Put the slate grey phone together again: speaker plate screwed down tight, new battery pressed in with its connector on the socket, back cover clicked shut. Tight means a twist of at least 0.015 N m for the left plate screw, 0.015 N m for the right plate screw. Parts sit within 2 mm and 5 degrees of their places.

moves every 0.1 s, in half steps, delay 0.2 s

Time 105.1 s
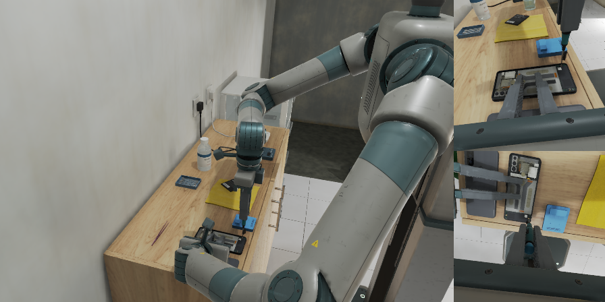C528 R519659444499600500495500600014e530590528 L500678441521549584597500475022e534603328

R502496502500356500500
R502496502500356500500
R500496500500356498500
R500498500500358498500
R500498500500362500500e485462491
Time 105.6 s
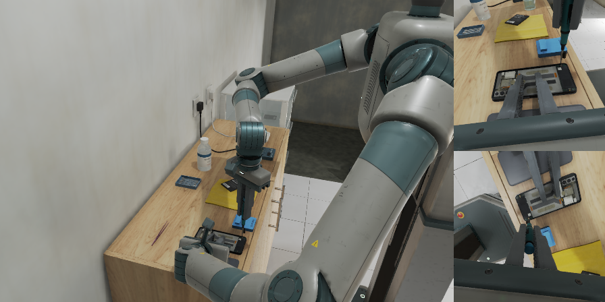C528 R519658444499600500411499545014e524578528 L500678441521549584597500475022e534603328

R502498502500364500500
R502498502500364500500
R502498502502362500500
R502498500502360500500
R502498500500358500500
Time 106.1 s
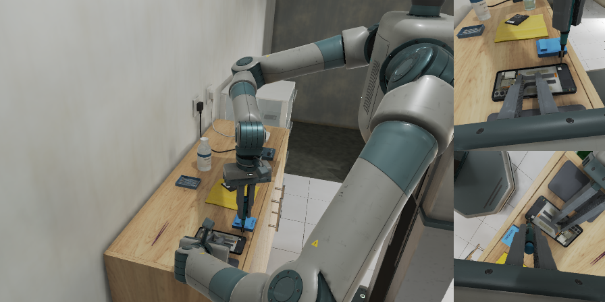C528 R519658444499600500409499458014e521570526 L500678441521549584597500475022e534603328

R502498500500356500500
R502498502500356500500
R502498502502356500500
R502498502502356500500
R502498500502356500500
